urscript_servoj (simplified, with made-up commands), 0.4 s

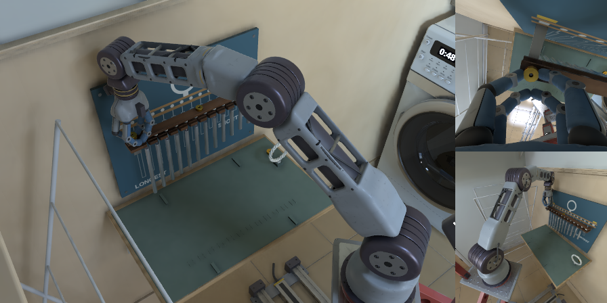R joints 18 42 60 0 78 100, 917 -210 353, 1 0 -100, -47 -88 0, 19, tips 18 -17 146, 18 18 146, -18 6 142, -18 -7 142. Torso joints 459. Base. Camera 505 582 1165, 14 -69 -71, -98 -19 -1
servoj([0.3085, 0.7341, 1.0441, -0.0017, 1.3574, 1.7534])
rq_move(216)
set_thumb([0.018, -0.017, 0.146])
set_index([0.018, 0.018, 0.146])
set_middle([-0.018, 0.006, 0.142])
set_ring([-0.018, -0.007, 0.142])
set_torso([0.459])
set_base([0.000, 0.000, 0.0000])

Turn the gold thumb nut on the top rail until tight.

servoj([0.2903, 0.7597, 0.9950, -0.0024, 1.3762, 2.6758])
rq_move(246)
set_thumb([0.019, -0.009, 0.143])
set_index([0.017, 0.007, 0.142])
set_middle([-0.018, 0.007, 0.142])
set_ring([-0.018, -0.008, 0.143])
set_base([0.000, 0.000, -0.0004])
